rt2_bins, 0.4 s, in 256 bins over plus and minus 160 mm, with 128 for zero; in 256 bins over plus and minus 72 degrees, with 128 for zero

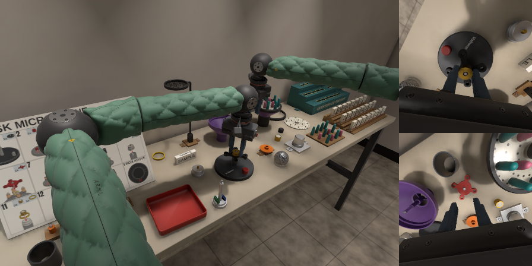R 897 -255 124, 0 0 -100, 6 -100 0, 33. L 708 -87 79, 0 0 -100, 73 68 0, 28. Camera 104 273 587, 80 -28 -54, -31 -95 4

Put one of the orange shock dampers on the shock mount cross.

0 128 128 128 128 128 128 177 128 128 131 128 128 128 163
